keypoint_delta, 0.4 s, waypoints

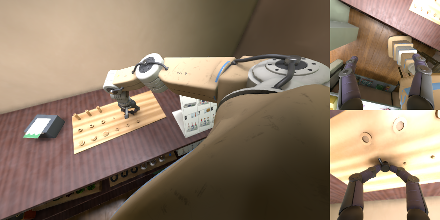R -203 632 457, -2 97 26, -100 0 -9, 18, tips 0 -17 146, 0 18 146. L -460 187 -80, 0 100 0, 67 0 75, 126, tips 0 75 146, 0 -74 147. Base. Head -48 53. Camera 1467, 0 80 60, 100 0 0

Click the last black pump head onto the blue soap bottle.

R500496500486500499515500501t500514494i500478490 L500500500 B500500500
